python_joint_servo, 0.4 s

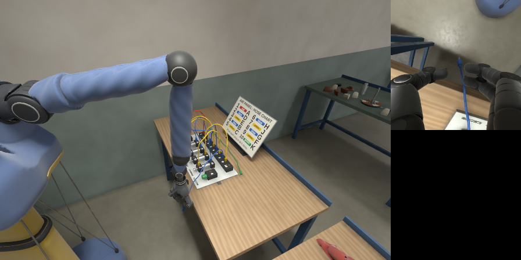R joints 7 106 -94 114 -4 -9 49, 76 -757 858, -1 0 -100, 76 65 -1, 31, tips 0 -27 158, 15 26 160, -15 26 160. Torso joints 926. Base. Camera -621 -824 1847, 82 -2 -57, -4 -100 -2
arm.servo_j([0.123, 1.844, -1.638, 1.984, -0.066, -0.152, 0.858])
arm.gripper.move(0.031)
arm.move_thumb(0.000, -0.027, 0.158)
arm.move_index(0.015, 0.026, 0.160)
arm.move_middle(-0.015, 0.026, 0.160)
torso.move(0.926)
base.move(0.000, 0.000, 0.000)

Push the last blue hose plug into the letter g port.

arm.servo_j([0.141, 1.884, -1.563, 2.019, -0.157, -0.141, 0.890])
arm.move_thumb(0.000, -0.028, 0.158)
arm.move_middle(-0.015, 0.027, 0.160)
